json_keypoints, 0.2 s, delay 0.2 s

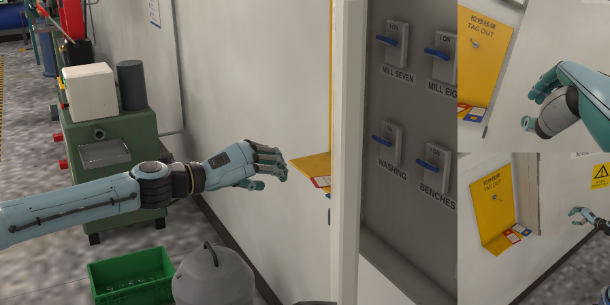R 581 -246 191, 66 -42 -62, 31 -61 73, 35, tips 18 29 148, 25 82 149, 5 82 149, -15 83 145, -33 86 130. Camera -407 -640 693, 83 40 -39, 41 -91 -6
{"arm": {"points": [501.4, -196.1, 265.7, 572.6, -229.2, 170.9, 589.3, -262.7, 211.1], "thumb": [18.1, 29.5, 147.6], "index": [24.9, 82.1, 149.2], "middle": [4.8, 82.4, 149.1], "ring": [-14.8, 83.2, 144.7], "little": [-32.9, 86.0, 129.9]}}

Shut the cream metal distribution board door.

{"arm": {"points": [430.2, -229.6, 278.1, 472.2, -298.0, 184.6, 482.8, -329.6, 229.2], "thumb": [18.2, 29.2, 147.6], "index": [24.9, 82.3, 149.2], "middle": [4.8, 83.1, 149.4], "ring": [-14.8, 83.8, 144.8], "little": [-32.7, 86.5, 129.9]}}
